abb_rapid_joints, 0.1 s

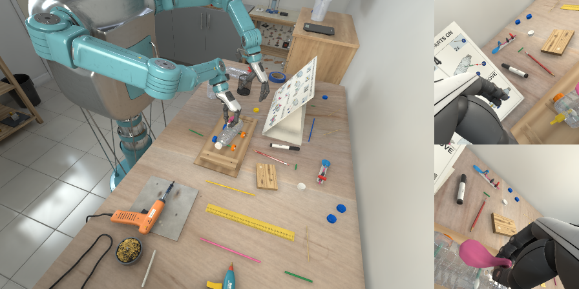R joints 83 -5 -103 75 45 -93 108, 510 23 882, -2 -11 -99, 91 -41 3, 5, tips 15 35 124, 23 55 126, 6 57 125. L joints 107 41 -121 91 85 -43 48, 553 204 935, -24 -11 -96, -96 16 22, 94, tips 16 7 124, 21 -101 126, 4 -101 126. Torso joints 325. Base. Camera 666 -668 1471, -19 67 -72, 94 34 7
T_ROB_R: MoveAbsJ [83.1,-4.7,-102.7,74.8,45.0,-93.4,108.1], vmax, fine, tool0;
T_ROB_R: g_MoveTo 5.4;
T_ROB_R: Set_thumb [15.0,35.4,124.0];
T_ROB_R: Set_index [23.5,54.9,125.8];
T_ROB_R: Set_middle [5.7,56.7,125.2];
T_ROB_L: MoveAbsJ [106.6,41.3,-120.8,90.8,85.3,-42.6,47.7], vmax, fine, tool0;
T_ROB_L: g_MoveTo 93.5;
T_ROB_L: Set_thumb [15.5,7.5,124.5];
T_ROB_L: Set_index [21.3,-100.9,125.5];
T_ROB_L: Set_middle [3.9,-101.2,125.5];
Set_torso [325.3];
Set_base [0.0,0.0,0.0];

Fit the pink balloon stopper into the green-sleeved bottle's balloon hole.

T_ROB_R: MoveAbsJ [81.5,-3.0,-101.4,76.5,42.7,-92.7,108.9], vmax, fine, tool0;
T_ROB_R: g_MoveTo 0.0;
T_ROB_R: Set_thumb [16.0,45.2,120.9];
T_ROB_R: Set_index [22.1,48.7,123.7];
T_ROB_R: Set_middle [5.6,52.0,123.3];
T_ROB_L: MoveAbsJ [106.3,41.1,-120.8,90.6,85.2,-42.5,47.7], vmax, fine, tool0;
T_ROB_L: g_MoveTo 93.7;
T_ROB_L: Set_thumb [15.5,7.6,124.7];
T_ROB_L: Set_index [21.3,-101.1,125.5];
T_ROB_L: Set_middle [4.0,-100.6,125.2];
Set_torso [326.6];
